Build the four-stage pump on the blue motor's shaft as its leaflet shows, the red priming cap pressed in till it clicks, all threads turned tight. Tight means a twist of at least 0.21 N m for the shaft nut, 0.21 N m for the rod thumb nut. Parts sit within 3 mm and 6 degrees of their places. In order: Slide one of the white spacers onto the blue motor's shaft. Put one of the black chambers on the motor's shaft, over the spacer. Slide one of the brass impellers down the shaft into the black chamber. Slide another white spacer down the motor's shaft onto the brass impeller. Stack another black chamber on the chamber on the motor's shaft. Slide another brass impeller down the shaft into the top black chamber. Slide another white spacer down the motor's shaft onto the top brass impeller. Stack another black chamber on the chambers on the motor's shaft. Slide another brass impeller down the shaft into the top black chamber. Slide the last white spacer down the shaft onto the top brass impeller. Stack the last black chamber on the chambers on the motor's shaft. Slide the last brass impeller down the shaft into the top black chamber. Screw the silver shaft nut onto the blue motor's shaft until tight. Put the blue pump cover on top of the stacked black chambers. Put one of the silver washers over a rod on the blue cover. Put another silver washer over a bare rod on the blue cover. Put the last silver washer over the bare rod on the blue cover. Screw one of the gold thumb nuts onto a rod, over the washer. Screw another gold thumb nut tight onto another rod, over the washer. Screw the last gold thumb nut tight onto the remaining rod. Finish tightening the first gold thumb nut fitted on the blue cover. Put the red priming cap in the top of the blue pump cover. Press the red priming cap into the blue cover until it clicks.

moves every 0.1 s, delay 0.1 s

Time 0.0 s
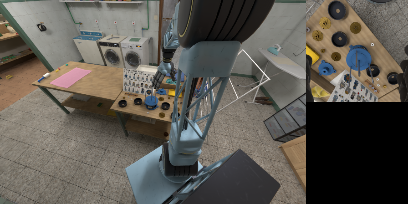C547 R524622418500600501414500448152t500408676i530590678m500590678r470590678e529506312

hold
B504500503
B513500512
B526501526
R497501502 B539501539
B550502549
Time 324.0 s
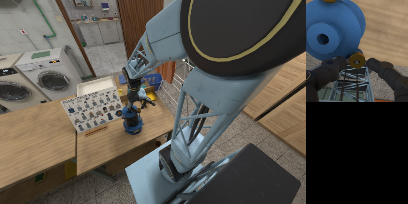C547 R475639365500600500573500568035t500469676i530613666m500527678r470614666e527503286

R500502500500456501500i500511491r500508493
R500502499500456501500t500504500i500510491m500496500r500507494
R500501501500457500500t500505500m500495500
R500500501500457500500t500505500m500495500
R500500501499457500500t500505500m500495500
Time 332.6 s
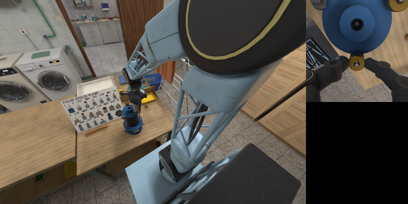C547 R475640365500600500526500597024t500475675i530618663m500522678r470618662e527503287

R501499499500545500500i500492506r500492506
R501499499500544499500i500492505r500492505
R501499499500544499500t500509497i500492505r500492505
R500500499500544500500i500492505r500492505
R501500498500544500500i500492505r500492505
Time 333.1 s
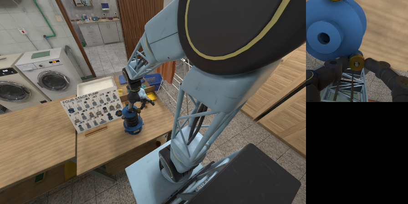C547 R475640365500600500582500557024t500475676i530607670m500522678r470607670e527503287

R501499499500544500500i500492505r500492505
R500499499500545500500i500494503r500493504
R500499499500545500500m500486495
R500500499500544500500t500504499i500500499m500493498r500500499
R500501500500544499500t500499500i500503498m500501500r500503498
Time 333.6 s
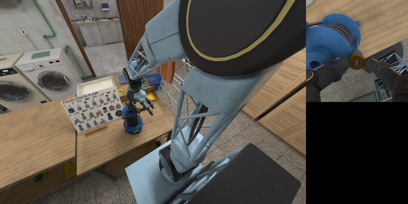C547 R475639365499600500599501483024t500475676i530598675m500522678r470597676e527503286

R500500499500539499500r500504498
R500500500500524499500m500501500
Rt500500499m500501500
R500500500500501500500t500499500i500501500m500502500
Rt500497500m500504500
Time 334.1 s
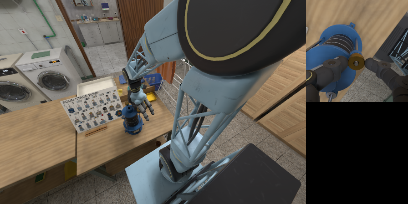C547 R475640365500600500582500442028t500472676i530600673m500524678r470601673e527503286

Rt500497500m500503500
Rt500497500
R500500501500495500500t500499500i500507496m500501500r500508496
R500499500500480500500i500515490m500501500r500515490
R500499500500465500500t500501500i500516489r500517488
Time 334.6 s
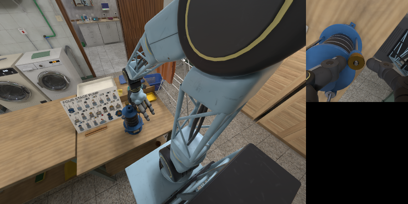C547 R475640365500600500584500446034t500469676i530605672m500527678r470606671e527503286

R500498500500457500500i500515489r500512491
R500498500500456500500
R499499499500455500500t500498501r500507494
R499500499499455500500t500497501
R500500500499456500500i500501499r500502498
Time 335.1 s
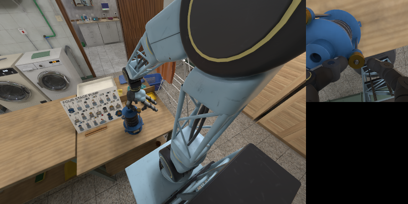C547 R475639365500600500598500518033t500471676i530622659m500528678r470621660e527502286

R501500501500456500500t500503500i500503497m500496500r500504497
R501501500500456500500t500505500m500495500
R500501500500456500500t500505500i500502498m500495500
R499501501500457500500t500505500m500495500
R499501501500457501500t500502499i500499501m500495498r500500499
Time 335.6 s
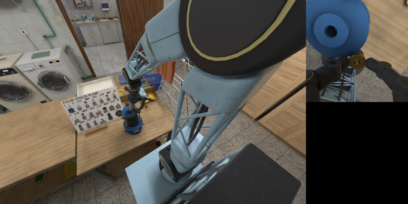C547 R475639365500600500558500581027t500474676i530624657m500524679r470624658e527503286

R500501500499467500500t500505498i500495504m500489496r500498502
R500501500500497500500t500508497i500493506m500484494r500494505
R500501500500526500500i500492506r500492506
R501500499500542500500i500492506m500487496r500491507
R501500499500545500500t500508497i500492506m500486495r500492506
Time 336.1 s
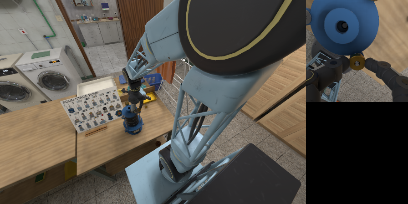C547 R475640365500600500549500587024t500475675i530617663m500523678r470615665e527503287

R501500499500545500500t500509497i500492505m500485495r500492505
R501500499500544500500i500492505r500496503
R500500499500544499500i500492505r500497502
R501500499500544499500i500492505r500496502
R501500499500544500500i500492504r500499501
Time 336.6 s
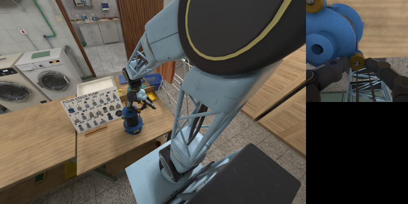C547 R475640365500600500596500528024t500475675i530606670m500522678r470608670e527503286

R501500499500544500500t500508498i500494503m500488496
R500500499500543499500t500503499i500501500m500495499r500502499
R500501500500544499500t500501500i500505497m500501500
R500501500500534499500t500500499m500501500
R500500499500503500500i500503498m500501500
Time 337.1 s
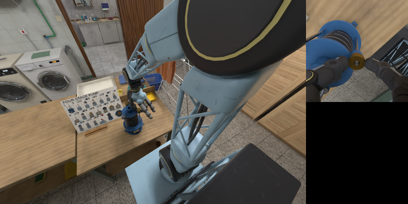C547 R475640365500600500589500454026t500474676i530603672m500523678r470607671e527503286

R500499500500473500500t500499500m500501500
R501498500500458500500t500498500m500503500
R501498500500456500500t500497500m500504500
R500499499500455500500t500496500m500503500
R499500499500455500500
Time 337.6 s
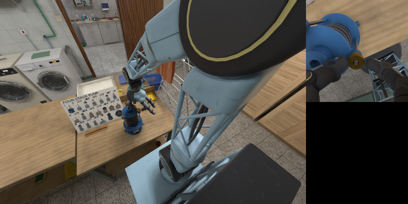C547 R475639365500600500600500501031t500472675i530605671m500526678r470607671e527503286

R500500500500456500500
R500500501500456500500t500503500i500520486m500497500r500518486
R500500501500456500500t500504500m500495500
R500501501499456500500m500495500
R500501501499456500500t500504500m500495500
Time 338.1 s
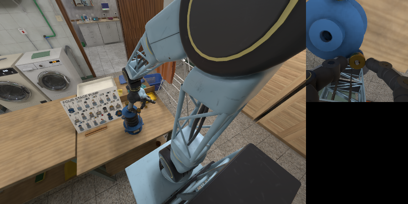C547 R475639365500600500570500571029t500472675i530622659m500525678r470621660e527503286

R499502500500456501500t500504501i500501499m500500499
R499501500500467501500t500499500m500498499
R501501499500498500500t500503499i500498502m500492498r500499501
R501500500500527499500t500506498i500493506m500485496r500495504
R501500499500542500500t500509497m500483495r500491508
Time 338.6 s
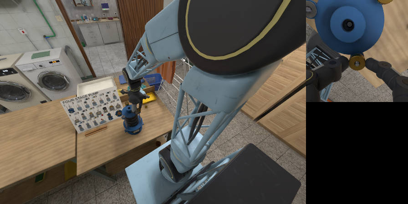C547 R475640365500600500536500593026t500474676i530624658m500523678r470624658e527503287

R500500499500544500500i500493506m500485495
R500500499500545500500t500509497i500492506m500484495r500492506
R500500499500545500500i500492506r500492506
R500500499500544500500i500492506r500492506
R500500499500544500500i500492505r500492505
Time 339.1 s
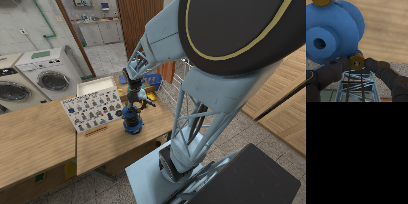C547 R475640365500600500591500542024t500475675i530612667m500522678r470612668e527503286

R500500499500544499500i500495503r500496502
R500500499500544499500t500508498i500499501m500487496r500499500
R500500499500544500500t500503499i500503498m500495498r500503498
R499501501500544500500t500499500i500503498m500501500
R500501500500534499500m500501500r500502499
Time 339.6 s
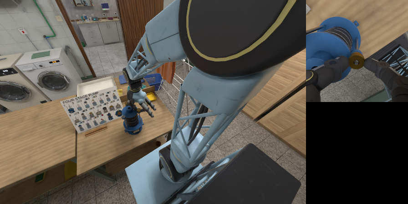C547 R475640364499600500595501468025t500474676i530608670m500522678r470608670e527503286

R500500500500503499500m500501500r500500501
R500499500500473499500t500499500m500501500r500500501
R500498501500458500500t500498500m500503500
R501498500500456500500t500496500m500504500
R500499499500455500500t500495500m500503500r500501499
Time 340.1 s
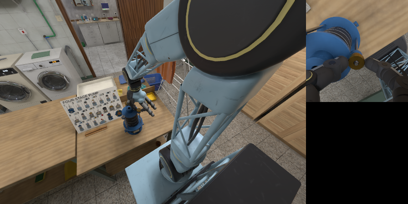C547 R475639365500600500600500493029t500473676i530609669m500525678r470608670e527503286

R499500498500455500500t500495500
R499500500499455500500t500496500
R500500501499456500500t500503500i500515488m500496500r500516487
R500500501500456500500m500494499
R500501501500456500500m500494500
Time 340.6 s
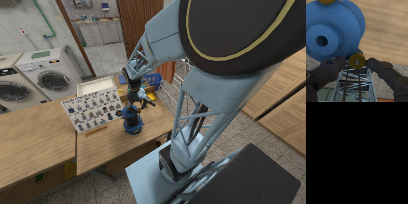C547 R475639365500600500580500560033t500469676i530616664m500525678r470615664e527503286

R500502500500456500500t500504500m500499500
R499502501500457501500t500504500
R499501500500467501500t500504500
R501500500500497500500t500504500
R501500500500527499500t500502499i500499501m500492497r500499501
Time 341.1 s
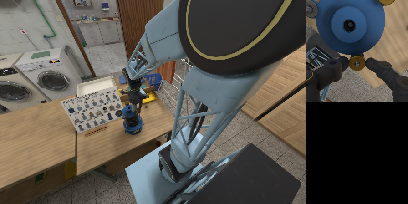C547 R475640365500600500526500597027t500474676i530624657m500525679r470624657e527503287

R501500500500542500500t500505498i500493505m500487496r500496504
R500500500500545500500t500508497i500493506m500483494r500493506
R500500499500544500500i500492506r500492506
R500500499500544500500t500509497i500492506m500485495r500492506
R500500499500544500500i500492506r500492506
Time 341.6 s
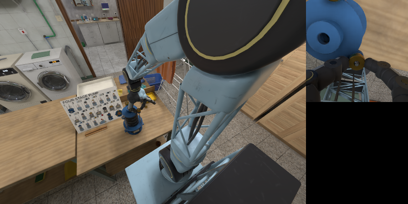C547 R475640365500600500583500556024t500475675i530616663m500522678r470617663e527503287

R500500499500544500500i500492505r500492505
R500500499500544499500i500492505r500492505
R500500499500544499500t500508498i500494504m500488496r500494504
R500500500500544500500t500503499i500501500m500495499r500501500
R499501502500544500500t500499500i500505497m500501500r500505497
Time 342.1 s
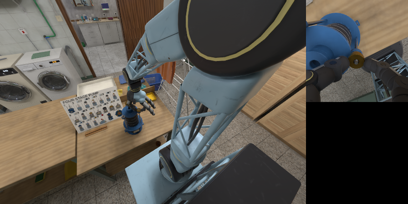C547 R475639364500600500599500483023t500475675i530606671m500521678r470607670e527503286

R500502502500539499500
R500501501500524499500t500499500m500501500
Rm500501500
Rt500498500m500503500
Rt500497500m500504500
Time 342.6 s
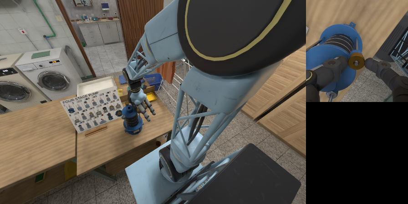C547 R475640364500600500581500442028t500472676i530611668m500524678r470612667e527503286

Rm500503500
Ri500503498m500502500r500503498
R500499500500489500500i500508494r500508495
R501498500500473500500t500501500i500513490m500499500r500512490
R501498500500462500500t500504500i500511491m500495500r500510492
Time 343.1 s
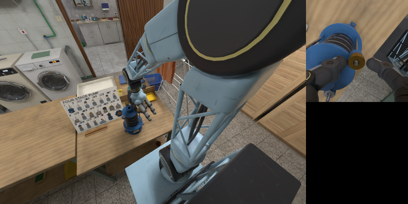C547 R475640364500600500587500450034t500470676i530615664m500527678r470617663e527503286

R500498500500459500500t500505500
R499499500500459500500t500499500m500495500
R500501500500460500500t500501500i500501500m500498499r500499501
R500502500500482500500t500503499i500496503m500493498r500497503
R500503500500512500500t500508497i500493506m500488495r500493506
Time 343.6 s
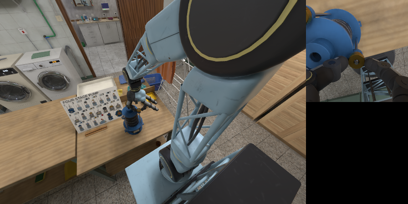C547 R475639365500600500599500517027t500473676i530625656m500523678r470625657e527502286

R500502500500534500500t500509497i500490509m500487495r500492507
R500501500500541500500t500508498i500495504m500489496r500492507
R500501501500542499500t500503500i500501499m500496499r500501499
R499502501500542499500t500499501i500505496m500501501r500506495
R500501501500531499500t500499500m500502501
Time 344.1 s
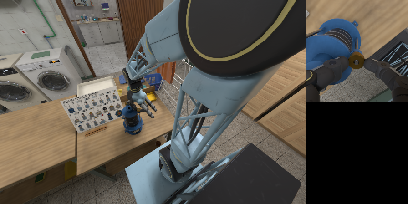C547 R475640364500600500592500460025t500473675i530615665m500522677r470617664e527503286

Rt500499500i500503498r500505496
Rt500499500i500502499m500501500
R500500500500500500500t500498500m500502500
Rt500497500m500503500
Ri500500501
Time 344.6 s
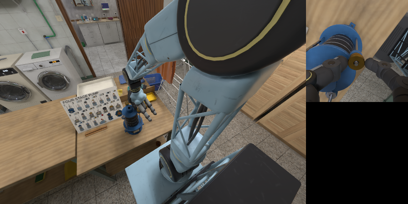C547 R475640365500600500582500442032t500470676i530619662m500525678r470622659e527503286

Rt500499500i500503498m500503500r500501499
R500500500500495500500i500504497r500502498
R500499500500479500500
R501499500500464500500i500504496r500503497
R501498500500457500500
R500500500500456500500i500502498
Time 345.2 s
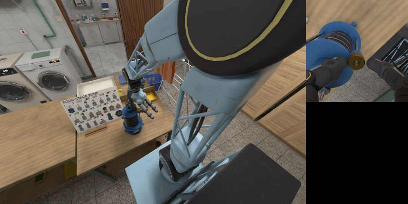C547 R475639365500600500594500465033t500471676i530623659m500528678r470622660e527503286

R499500499499456500500r500504496
R499502499499456500500t500497501
R499502500500457500500t500497501
R500501500500457500500t500499500
R500501500500456500500
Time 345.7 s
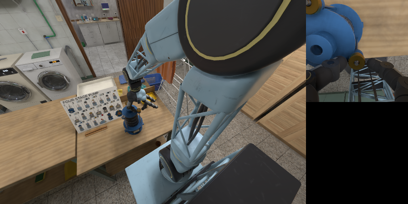C547 R475640365500600500592500539034t500470676i530625657m500528678r470622660e527503286

R500501501500455500500r500503497
R500502501500455500500
R500501500500455500500
R500501500499456500500
R500501500499456500500m500499500
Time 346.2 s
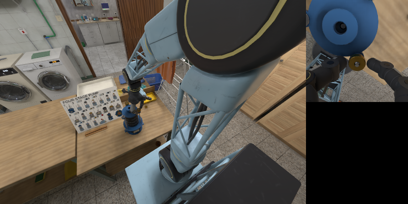C547 R475640365500600500538500593035t500470676i530625657m500528678r470621661e527503287

R500501500500456501500t500504500m500496500
R500500500500455501500t500507500m500492500
R500499500500461500500t500510500m500490500
Rt500501500m500498499
R500500500500497500500t500508497i500497503m500485494r500502498
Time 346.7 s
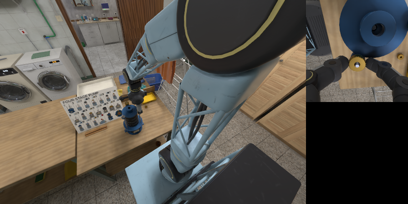C547 R475640365500600500464500593026t500474676i530625657m500524679r470621661e527503287

R500501500500508500500t500519491i500493506m500470485r500499501
R500500500500515500500t500527487m500458477r500495504
R500500500500521500500i500492506r500493505
R500499500500527500500t500527488i500492506m500458478r500492506
R500499500500534500500i500492506r500492506
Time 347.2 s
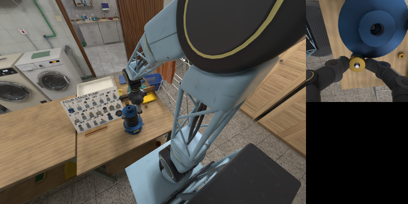C547 R475641365500600500476500597022t500476675i530618663m500522677r470615665e526503288

R501499500500538500500i500492505r500492505
R501499500500537500500i500492505r500495503
R501499500500534500500i500492505r500499501
R501499499500532500500i500492505r500496502
R501499499500531500500i500492504r500496502
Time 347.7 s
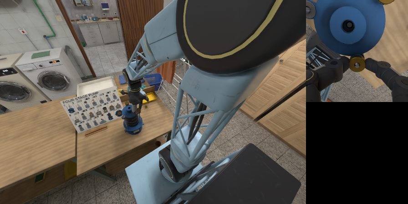C547 R475641365500600500535500594022t500476675i530606671m500522677r470606671e527503287

R501499499500531500500i500495502r500498501
R501499499500531500500i500497501r500497501
R501499499500532500500i500496502r500497502
R501499499500528500500t500518493i500498501m500471488r500498501
R501499499500518500500t500504499i500501500m500493498r500501499
